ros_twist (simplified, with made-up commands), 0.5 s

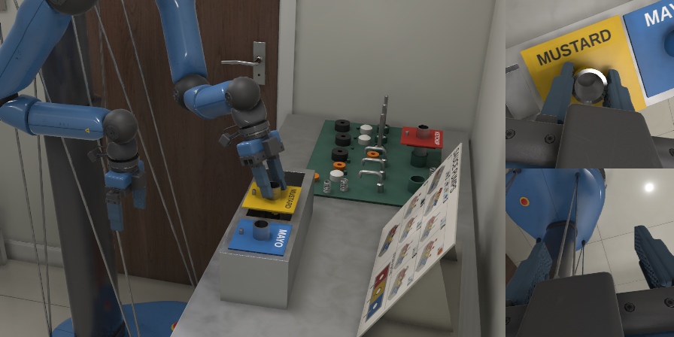R 162 -215 92, 0 0 -100, -1 -100 0, 94. L 484 -118 173, 39 -16 -90, -38 -92 0, 35. Base. Camera 892 -1373 925, -30 83 -47, 94 35 1

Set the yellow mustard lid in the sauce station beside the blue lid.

right_twist: {linear: {x: 0.000, y: 0.000, z: 0.000}, angular: {x: 0.00, y: 0.00, z: 0.00}}
right_gripper: {position: 0.094}
left_twist: {linear: {x: 0.000, y: -0.003, z: -0.016}, angular: {x: 0.01, y: 0.01, z: 0.02}}
left_gripper: {position: 0.000}
cmd_vel: {linear: {x: 0.000, y: 0.000}, angular: {z: 0.000}}
